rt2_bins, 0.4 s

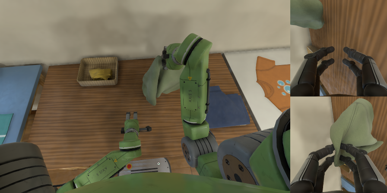R 519 -143 340, 63 6 -77, -77 7 -63, 1, tips 19 -9 147, 18 7 146, -18 7 146, -18 -9 148. L 353 38 76, 71 -2 -70, -70 1 -71, 21, tips 18 19 146, 18 -18 146, -18 -19 146, -18 19 147. Base. Head -5 62. Camera 95 -6 807, 47 -4 -88, -9 -100 0

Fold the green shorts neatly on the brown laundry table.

0 126 124 136 129 121 128 255 128 128 128 128 128 128 128 128 128 128 128 128 128 128 128 128 128 128 211 128 128 128 128 128 128 128 128 128 128 128 128 128 128 128 128 128
